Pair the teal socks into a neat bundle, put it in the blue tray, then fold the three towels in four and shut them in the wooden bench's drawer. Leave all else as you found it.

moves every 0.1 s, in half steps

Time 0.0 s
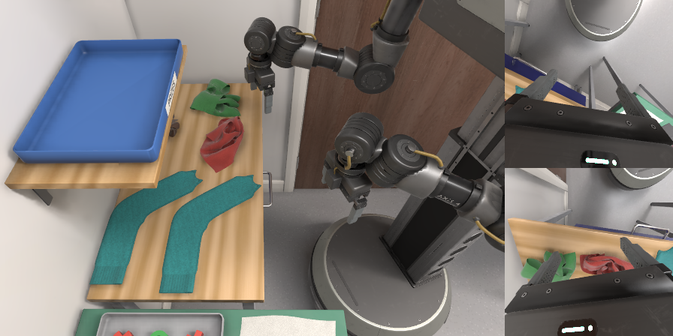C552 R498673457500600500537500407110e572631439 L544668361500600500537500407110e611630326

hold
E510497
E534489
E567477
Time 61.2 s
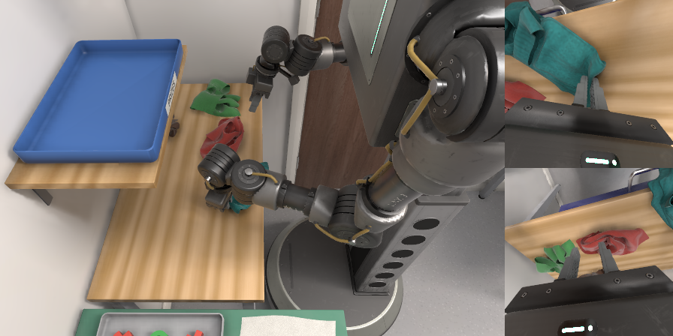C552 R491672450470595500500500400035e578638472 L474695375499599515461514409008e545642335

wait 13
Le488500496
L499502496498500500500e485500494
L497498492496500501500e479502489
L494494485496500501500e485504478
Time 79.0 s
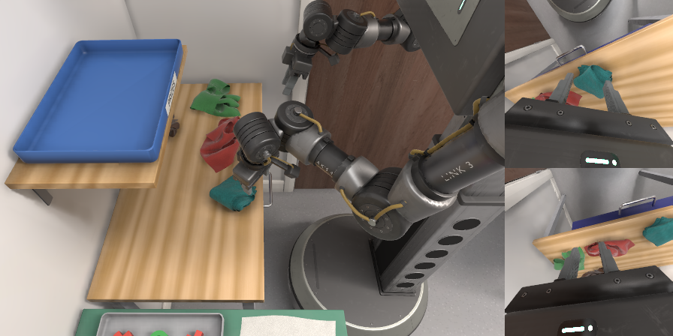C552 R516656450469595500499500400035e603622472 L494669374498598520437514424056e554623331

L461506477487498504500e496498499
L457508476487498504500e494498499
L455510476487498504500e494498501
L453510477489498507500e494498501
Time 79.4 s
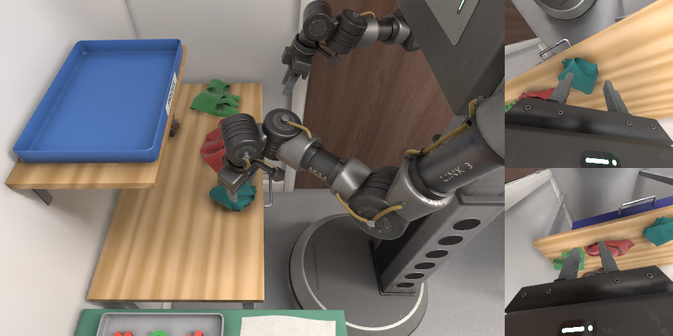C552 R516656450469595500499500400035e603622472 L484671369495599510438505422056e552623331

L452510479491498507500e492496501
L452510483493498507500e492498499
L453512488495498507500e492498499
L459514492499500508500e492498499
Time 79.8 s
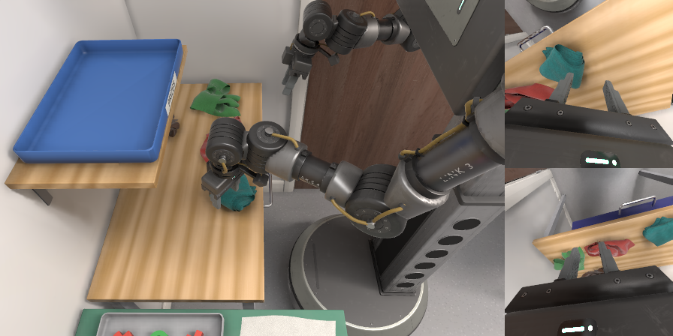C552 R516656450469595500499500400035e603622472 L476673366491599506439499421056e550622332

L464514499501500508500e494496501
L469514506505500509500e492496501
L476514511509502507500e494498501
L484514514512502504500e494498501
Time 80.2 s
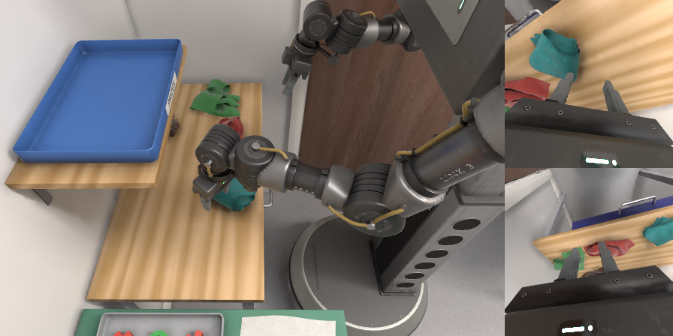C552 R516656450469595500499500400035e603622472 L469676367485598510438498421056e548622332

L492512517514502502500e494498501
L499512520516502500500e494498501
L505510521516502498500e494498501
L509508521516502498500e494498501
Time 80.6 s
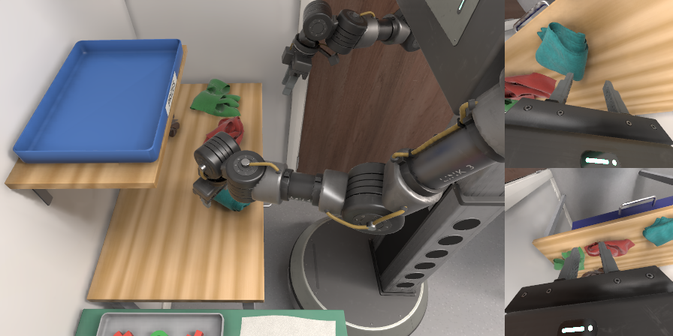C552 R516656450469595500499500400035e603622472 L468679372486597520438507422056e547621332

L513506522517504496500e494498501
L517504521517504496500e496498501
L518502519515502494500e496498501
L518502515513502494500e496498501
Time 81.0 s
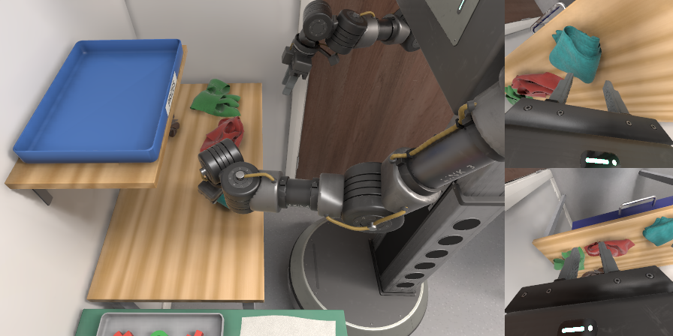C552 R516656450469595500499500400035e603622472 L472680376489594531437518425056e546621332

L515498512511502495500e496498501
L513500510508502497500e498498500
L509500507e498498500
L506500503502500498500
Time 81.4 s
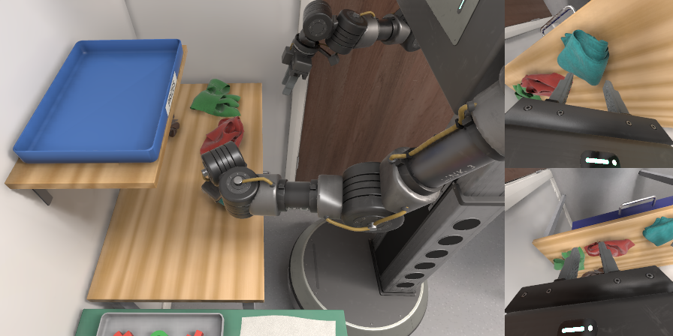C552 R516656450469595500499500400035e603622472 L474680378491593536436522426056e545620332

hold
hold
hold
L498504500
L498508500
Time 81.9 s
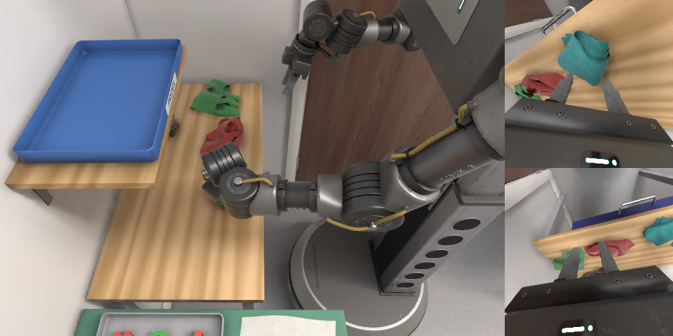C552 R516656450469595500499500400035e603622472 L474680378492593536437523426056e545620332

L500516500
L500522500
L498528502
L498530502
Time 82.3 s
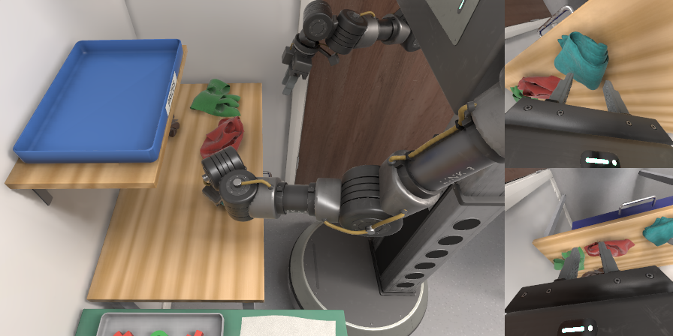C552 R516656450469595500499500400035e603622472 L474684378492593536437523426056e544620330

L498530502
L498530502
L498528502
L498524500
